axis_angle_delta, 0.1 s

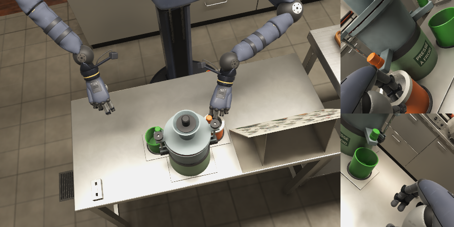R 354 -420 171, 0 0 -100, 100 1 0, 30, tips 15 25 124, 24 69 125, 6 69 125, -10 41 66, -21 39 60. L 510 -31 100, 13 -7 -99, -78 61 -15, 6, tips 15 -37 124, 23 -59 125, 6 -57 126, -10 -43 56, -22 -42 51. Base. Camera 1023 -286 1178, -47 7 -88, 32 94 -9

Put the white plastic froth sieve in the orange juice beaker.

right position: 0.0 0.0 0.0; gripper: 3.0; thumb: 0.0 0.0 0.0; middle: 0.0 0.0 0.0; ring: 0.0 0.0 0.0; little: 0.0 0.0 0.0
left position: 0.0 0.0 -0.2; rotation: 0.35 0.92 0.19 0.1; gripper: 1.0; thumb: 0.0 0.3 0.0; index: 0.0 -0.3 0.0; middle: 0.0 -0.3 0.0; ring: 0.0 0.1 0.0; little: 0.1 0.1 0.1
base: 0.0 0.0 0.0
